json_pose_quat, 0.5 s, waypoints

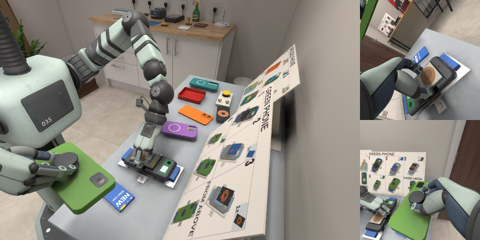R 435 -199 224, 21 73 -65, 96 -27 0, 11, tips 13 24 103, 13 57 105, 5 38 52, -9 36 47. L 471 -6 47, 1 -1 -100, 6 100 -1, 47, tips 13 -9 104, 20 -69 105, 5 -69 105, -9 -34 53. Base. Camera 692 -327 497, -26 74 -62, 94 35 3
{"right": {"position": [0.435, -0.199, 0.224], "rotation": [0.251, -0.723, -0.549, -0.335], "gripper": 0.011, "thumb": [0.013, 0.024, 0.103], "index": [0.013, 0.057, 0.105], "middle": [0.005, 0.038, 0.052], "ring": [-0.009, 0.036, 0.047]}, "left": {"position": [0.471, -0.006, 0.047], "rotation": [0.004, 0.030, 1.000, -0.005], "gripper": 0.047, "thumb": [0.013, -0.009, 0.104], "index": [0.020, -0.069, 0.105], "middle": [0.005, -0.069, 0.105], "ring": [-0.009, -0.034, 0.053]}, "base": [0.000, 0.000, 0.000]}

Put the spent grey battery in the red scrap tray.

{"right": {"position": [0.434, -0.198, 0.224], "rotation": [0.251, -0.723, -0.550, -0.335], "gripper": 0.000, "thumb": [0.011, 0.041, 0.098], "index": [0.016, 0.035, 0.097], "ring": [-0.009, 0.037, 0.047]}, "left": {"position": [0.471, -0.005, 0.066], "rotation": [0.005, 0.030, 1.000, -0.006], "gripper": 0.032, "thumb": [0.014, -0.023, 0.103], "index": [0.020, -0.061, 0.105], "middle": [0.005, -0.062, 0.104], "ring": [-0.009, -0.034, 0.050]}}
